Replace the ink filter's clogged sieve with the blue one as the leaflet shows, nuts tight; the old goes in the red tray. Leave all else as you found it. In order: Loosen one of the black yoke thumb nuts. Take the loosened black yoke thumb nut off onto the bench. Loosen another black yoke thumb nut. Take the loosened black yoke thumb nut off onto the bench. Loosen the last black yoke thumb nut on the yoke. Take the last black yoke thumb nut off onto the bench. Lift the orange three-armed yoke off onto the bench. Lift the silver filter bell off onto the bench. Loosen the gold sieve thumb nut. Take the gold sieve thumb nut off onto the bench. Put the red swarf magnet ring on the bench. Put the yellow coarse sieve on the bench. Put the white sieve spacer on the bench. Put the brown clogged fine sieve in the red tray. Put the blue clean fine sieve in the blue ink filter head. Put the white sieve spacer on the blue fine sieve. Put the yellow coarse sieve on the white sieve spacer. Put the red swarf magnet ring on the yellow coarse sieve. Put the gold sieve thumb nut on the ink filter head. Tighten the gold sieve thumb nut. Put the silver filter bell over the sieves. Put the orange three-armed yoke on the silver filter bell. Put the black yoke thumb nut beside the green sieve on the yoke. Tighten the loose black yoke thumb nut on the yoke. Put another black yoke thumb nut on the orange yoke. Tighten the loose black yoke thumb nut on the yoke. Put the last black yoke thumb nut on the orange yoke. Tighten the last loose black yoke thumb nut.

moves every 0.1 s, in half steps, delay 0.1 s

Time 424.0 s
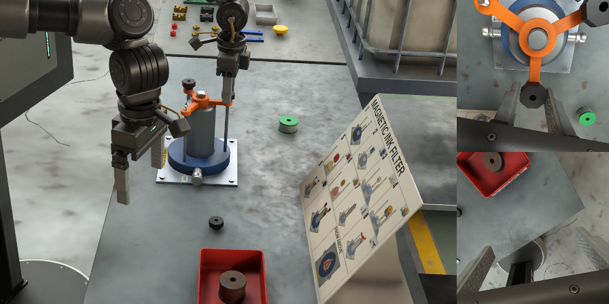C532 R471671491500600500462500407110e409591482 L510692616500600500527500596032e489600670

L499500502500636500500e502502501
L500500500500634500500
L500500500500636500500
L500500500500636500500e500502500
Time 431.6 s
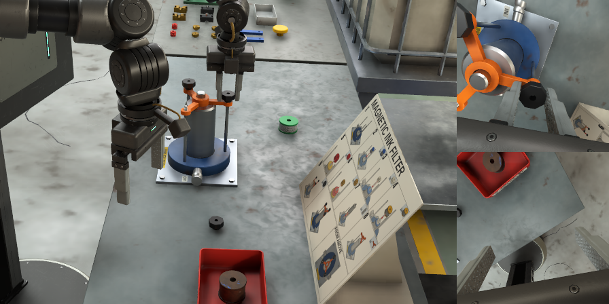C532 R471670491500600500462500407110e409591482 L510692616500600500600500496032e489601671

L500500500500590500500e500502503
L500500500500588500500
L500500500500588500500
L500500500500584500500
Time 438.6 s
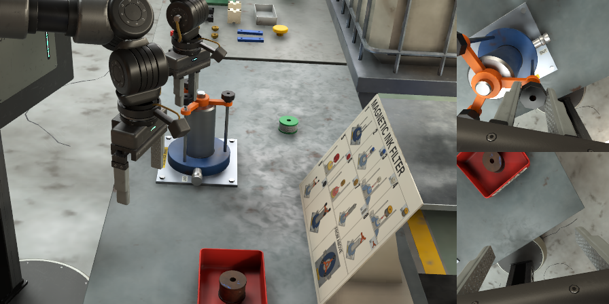C532 R471670491500600500462500408110e409591482 L485688602500600499433500425032e489600661

L500522500500490500500
L502520501500490500500
hold
hold
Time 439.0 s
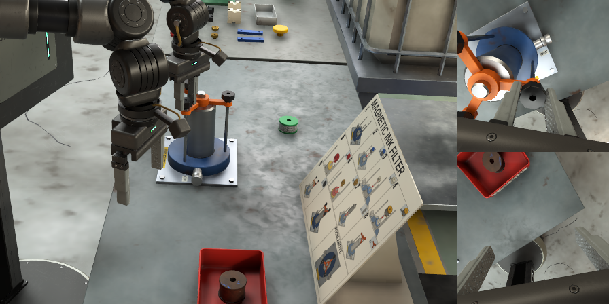C532 R471671491500600500462500407110e409591482 L485691602500600499437500422032e490602660

L499502502501548498500
L499502502500594500500e495492496
L499500502500624500500
L499500502501628498500
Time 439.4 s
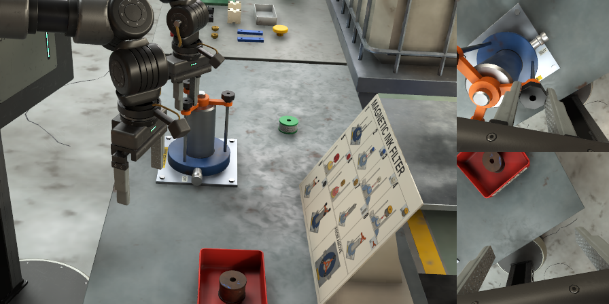C532 R471671491500600500462500407110e409591482 L485691602500600499419500442032e490601660

L499500502501630498500e494490495
L499500502501628498500
L499500502501628498500
L500500503501628498500e493490496
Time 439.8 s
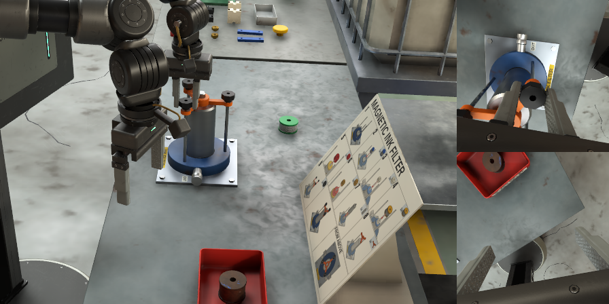C532 R471671491500600500462500407110e409591482 L485691602500600500402500522032e489599660

L500500503500630500500
L500500503500628500500
L502500501500626500500e494488495
L502500501500628500500
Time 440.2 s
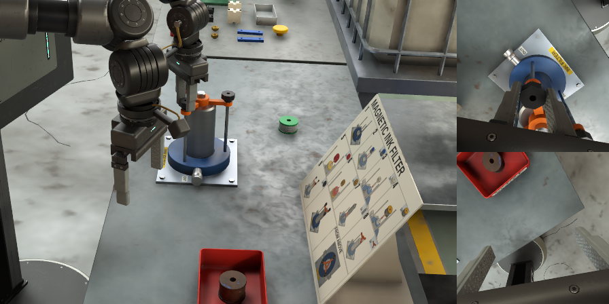C532 R471671491500600500462500408110e409591482 L485691602499600500452500588032e489598660

L502500501498628499500
L502500501498628499500e493490499
L500500500500628500500
L500500500500628500500
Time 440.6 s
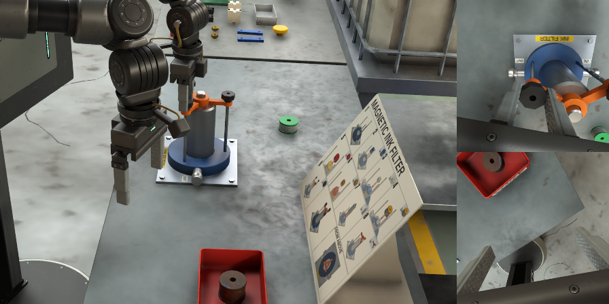C532 R471671491500600500462500407110e409591482 L485691602500600500533500594032e487596659

L500500500500628500500
L500500500500628500500e493490499
L500500500500626500500
L500500500500626500500
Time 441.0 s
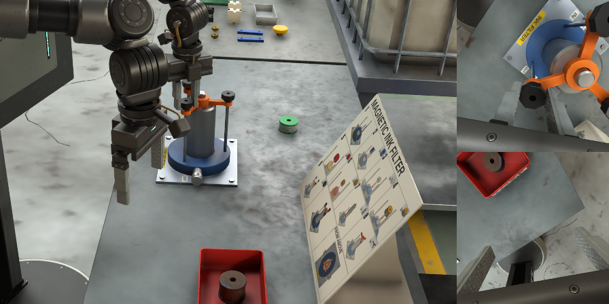C532 R471671491500600500462500407110e409591482 L485691602500600500593500537032e486595658

L500500500500626500500e494488498
L500500500500628500500
L500500500500628500500
L500500500500628500500e491490498
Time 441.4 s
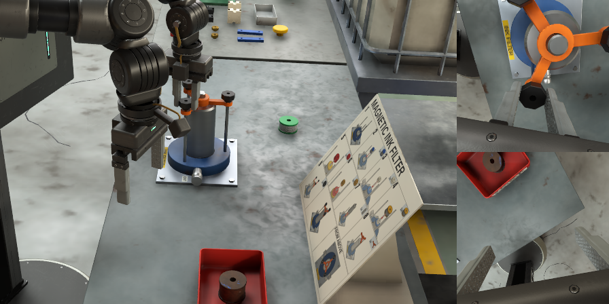C532 R471670491500600500462500407110e409590482 L485691602500600500590500456032e485593657

L499500502500628500500
L499500502500626500500
L499498502502626501500
L499498502500620500500e492490493
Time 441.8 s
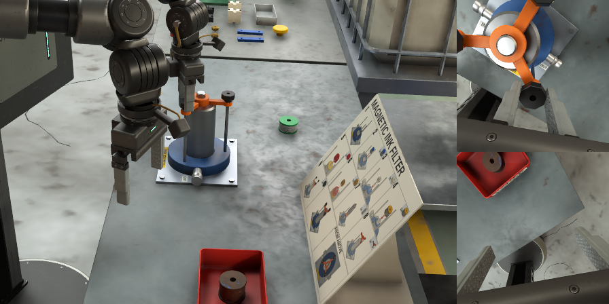C532 R471671491500600500462500408110e409591482 L485691602500600500527500404032e484591657

L499498502500580500500
hold
L499498502500508500500
hold
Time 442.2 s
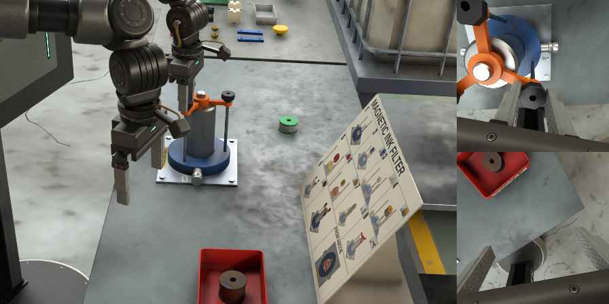C532 R471671491500600500462500408110e409591482 L485691602500600500471500404032e483590657

hold
hold
L499498502500500500510
L499498502500500500507
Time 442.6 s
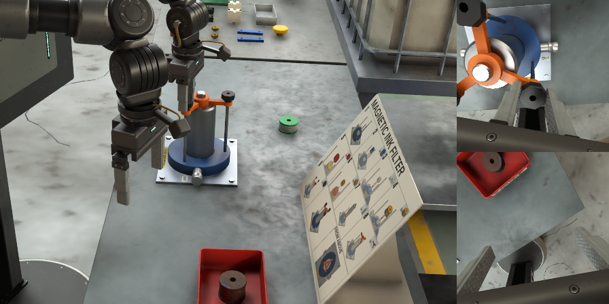C532 R471671491500600500462500407110e409591482 L485691602500600500470500405032e483590657

hold
hold
L500500500500472500500
L500500500500424500500
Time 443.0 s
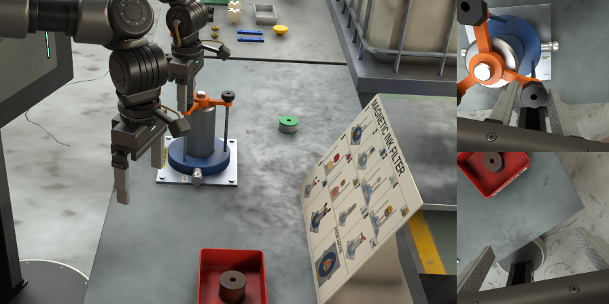C532 R471670491500600500462500407110e409591482 L485691602500600500471500404039e483590657

L500500500500384500500e504508501
L500500500500368500500
L500500500500364500500
L500500500500364500500e506508502
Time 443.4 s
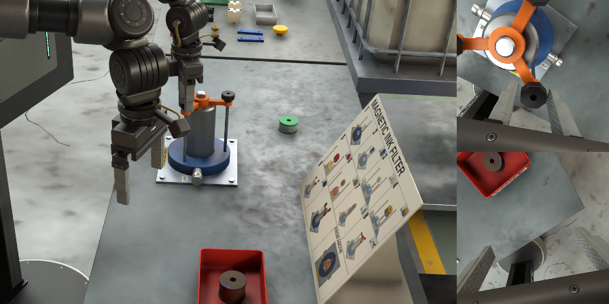C532 R471671491500600500462500407110e409591482 L485691602500600500543500410039e484591657

L500500500500364500500
L500500500500364500500
L500500500500364500500e507510504
L500500500500364500500
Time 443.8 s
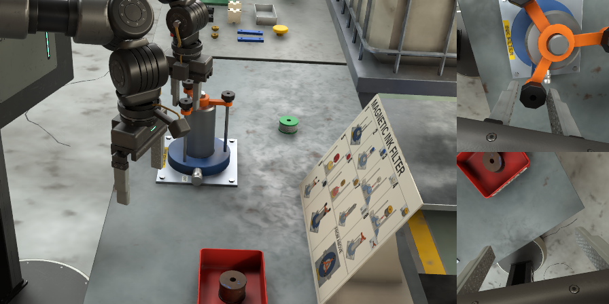C532 R471671491500600500462500408110e409591482 L485691602500600500597500477039e485593658

L499500502500364500500e505506504
L497500500500364500500
L500500500500364500500
L500500500500364500500e506508502
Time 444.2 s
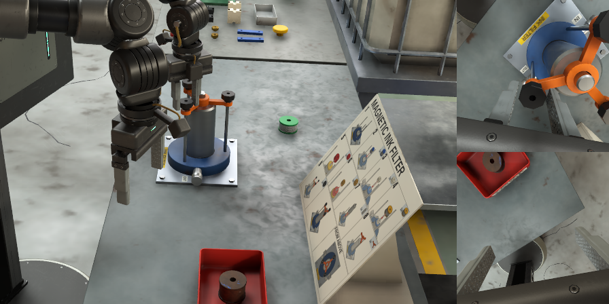C532 R471670491500600500462500407110e409591482 L485691602500600500578500562039e486595658

L500500500500366500500
L500500500500364500500
L500500500500366500500e504508501
L500500500501366498500
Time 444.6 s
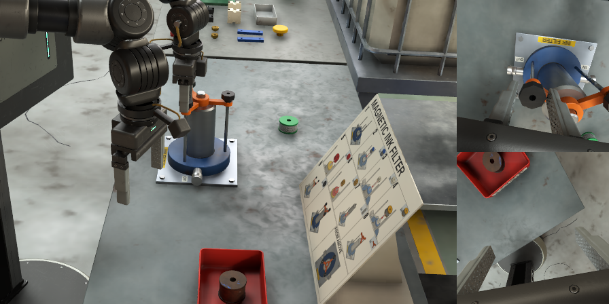C532 R471671491500600500462500407110e409591482 L485691602499600500500500600039e488597659

L500500500501364498500
L497500500500364500500e506510502
L500500500500364500500
L499500502500366500500
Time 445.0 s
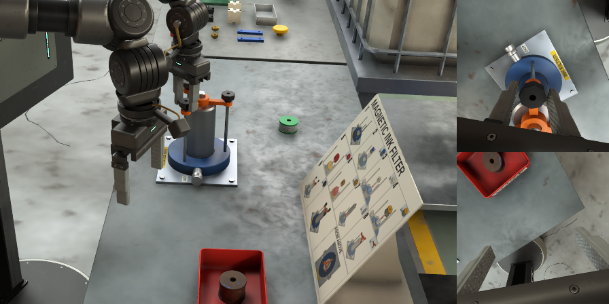C532 R471671491500600500462500407110e409591482 L485691602500600500422500562039e489598659

L500500500500392500461e504506501
L500500500500440500500
L500500500500478500500
hold
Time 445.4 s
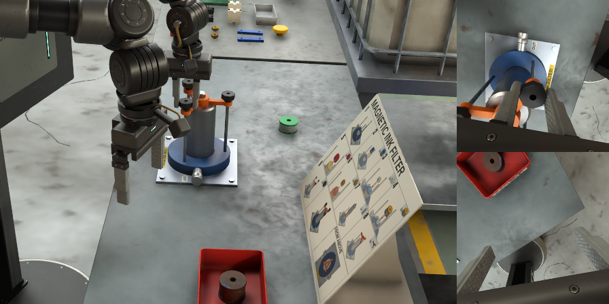C532 R471670491500600500462500407110e409591482 L485691602500600500400500507032e489600660

L500500500500528500500
L500500500500576500500
L500500500500616500500e494492498
L500500500500632500500
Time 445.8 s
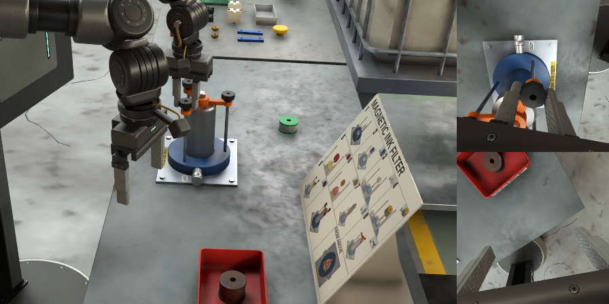C532 R471671491500600500462500407110e409591482 L485691602500600500407500536032e490600660

L499500502500636500500
L499500502500636500500e494490498
L497500500500638500500
L497500500500636500500
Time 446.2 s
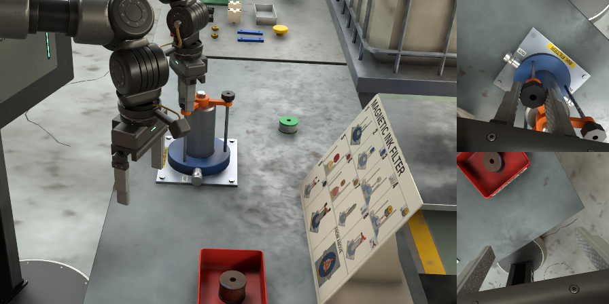C532 R471671491500600500462500408110e409591482 L485691602500600500469500595032e488598659

L499500502500636500500e493490496
L499500502500636500500
L499500502500636500500
L499500502500636500500e493490496
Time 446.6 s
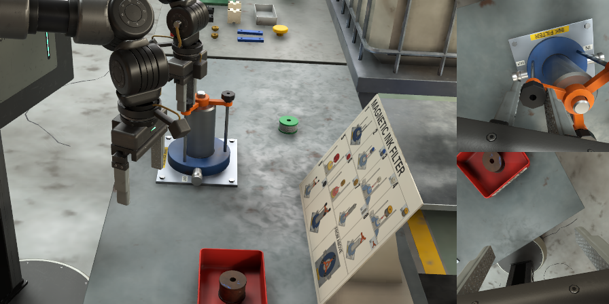C532 R471671491500600500462500408110e409591482 L485691602500600500555500583032e487596659

L499500502500634500500
L499500502500636500500
L499500502500636500500e493490496
L499500502500636500500
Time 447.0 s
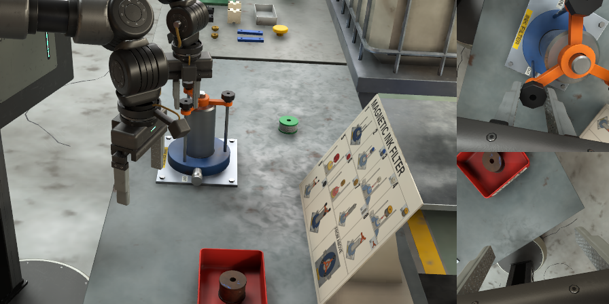C532 R471671491500600500462500408110e409591482 L485691602500600500600500508032e486594658

L500500503500636500500
L500500503500636500500e493490496
L500500503500636500500
L500500503500636500500
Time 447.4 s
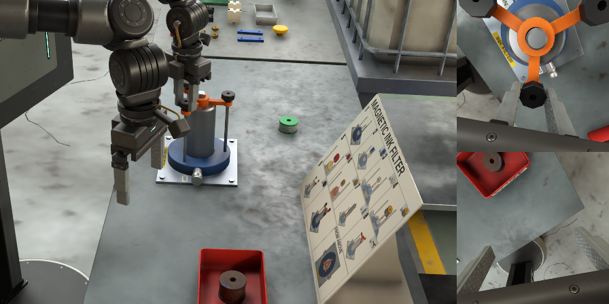C532 R471670491500600500462500408110e409591482 L485691602500600500569500427032e485593658

L500500503500634500500
L500500503500634500500e491488495
L502500501500610500500
L502500501500562500500
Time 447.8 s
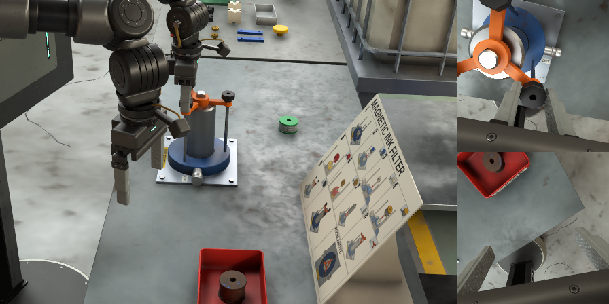C532 R471671491500600500462500407110e409591482 L485691602500600500487500401032e484591657

L500500500500520500500
hold
hold
L500500500500500500510
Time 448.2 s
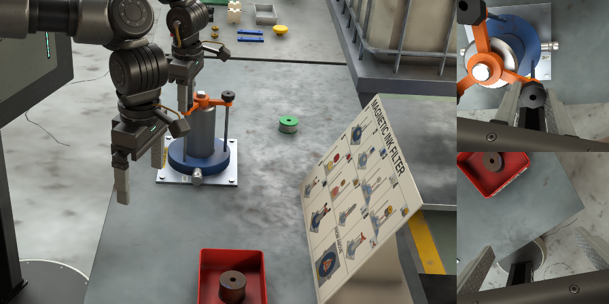C532 R471671491500600500462500407110e409591482 L485691602500600500471500404032e483590657

L500500500500500500507
hold
hold
L500498500500492500500
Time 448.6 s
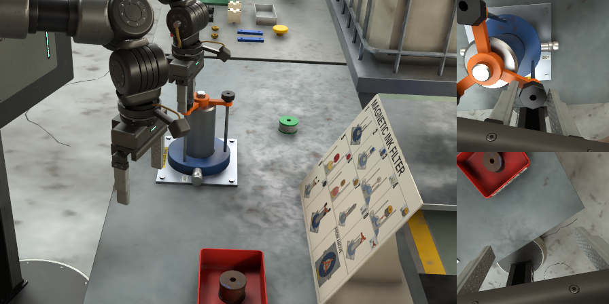C532 R471671491500600500462500407110e409591482 L485691602500600500471500404039e483590657

L500498500500450500500
L500500500500404500500
L499500502500372500500e506508502
L500500503500364500500
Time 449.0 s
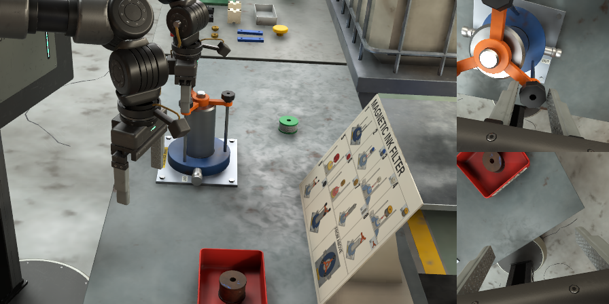C532 R471670491500600500462500407110e409591482 L485691602500600500510500401039e484591657

L500500500500364500500
L500500500500364500500e506510502
L500500500500364500500
L500500500500366500500
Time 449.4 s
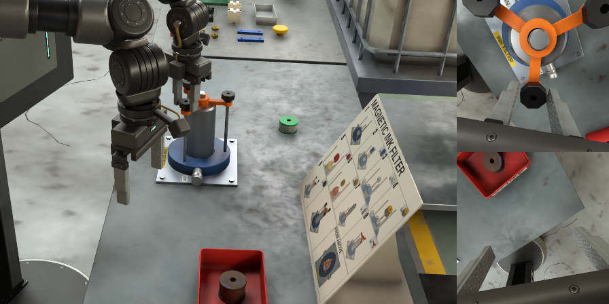C532 R471671491500600500462500407110e409591482 L485691602500600500584500447039e485593658

L500500500500364500500e504508501
L500500500501366498500
L500500500500364500500
L498500499500364500500
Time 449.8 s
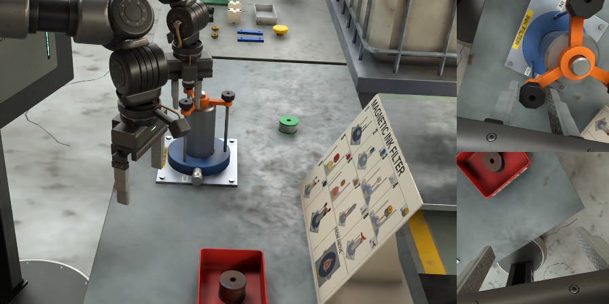C532 R471671491500600500462500407110e409591482 L485691602500600500595500532039e486594658

L500500500500364500500e505506504
L499500502500364500500
L499500502500364500500
L500500500500364500500e506510502
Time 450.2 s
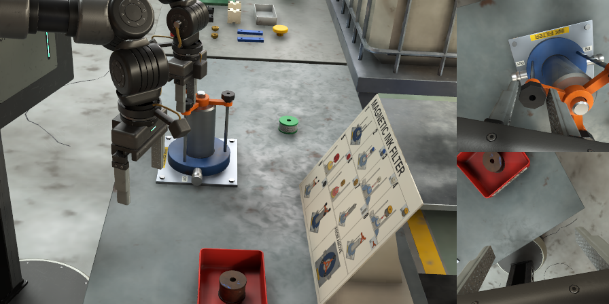C532 R471671491500600500462500407110e409591482 L485691602500600500534500594039e487596659

L500500500500364500500
L500500500500364500500
L500500500500364500500e504508501
L500500500500364500500
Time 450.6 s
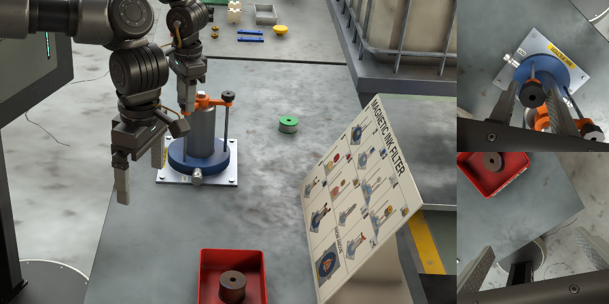C532 R471671491500600500462500407110e409591482 L485691602500600500447500585039e489598660

L500500500500366500500
L497500500500374500461e506508500
L499500502500414500500
L500498500500462500500
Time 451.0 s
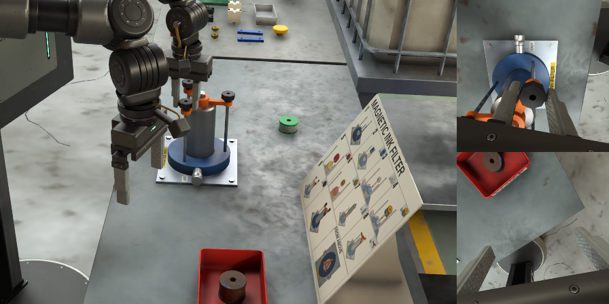C532 R471670491500600500462500407110e409591482 L485691602500600500401500515033e490600660

hold
L499500502500508500500
L499500502500550500500
L499500502502598501500e494492498
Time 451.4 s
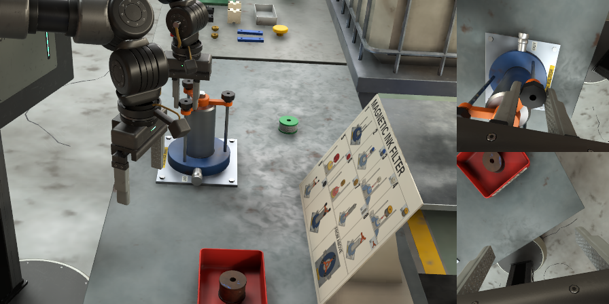C532 R471671491500600500462500407110e409591482 L485691602500600500401500511032e490600660

L499500502502628501500
L499500502500634500500
L499500502500636500500e494490495
L499500502500636500500
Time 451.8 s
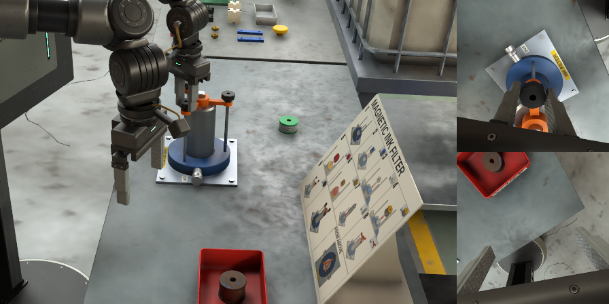C532 R471671491500600500462500408110e409591483 L485691602500600499439500579032e489599660

L499500502501636498500
L499500502501636498500e494490495
L499500502500636500500
L499500502500636500500e491486495
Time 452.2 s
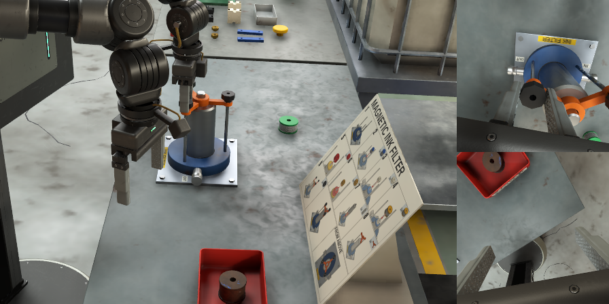C532 R471671491500600500462500407110e409591482 L485691602500600500525500597032e488597659

L499500502501636498500
L499500502501636498500
L499500502500636500500
L499500502501636498500e491488495
